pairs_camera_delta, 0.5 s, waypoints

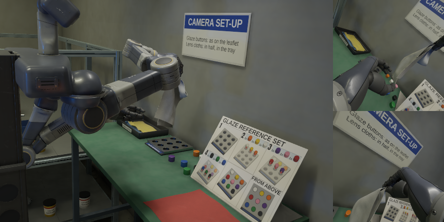R 46 -162 1398, 47 75 46, 82 -56 9, 0, tips 14 46 124, 25 49 125, 6 52 127, -10 43 56, -22 42 51. L -115 14 1402, 96 28 -3, -10 25 -96, 36, tips 15 -21 124, 24 -72 125, 6 -72 125, -10 -40 66, -21 -39 59. Base. Camera 627, 6 -96 -26

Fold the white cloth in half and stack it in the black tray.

R: position x=+0 y=+0 z=-1 rotation rx=+0.0 ry=+0.2 rz=+0.1 thumb thumb_x=+7 thumb_y=+42 thumb_z=-27 index index_x=-9 index_y=-22 index_z=-12 middle middle_x=-2 middle_y=-23 middle_z=-16 ring ring_x=+0 ring_y=+0 ring_z=+0 little little_x=+1 little_y=-1 little_z=+1 | L: position x=+0 y=+1 z=-1 grip=+1 thumb thumb_x=+0 thumb_y=+0 thumb_z=+0 index index_x=+0 index_y=+0 index_z=+0 middle middle_x=+0 middle_y=+0 middle_z=+0 ring ring_x=+0 ring_y=+0 ring_z=+0 little little_x=+1 little_y=+0 little_z=-1 | base forward=+0 left=+0 turn_left=+0.0
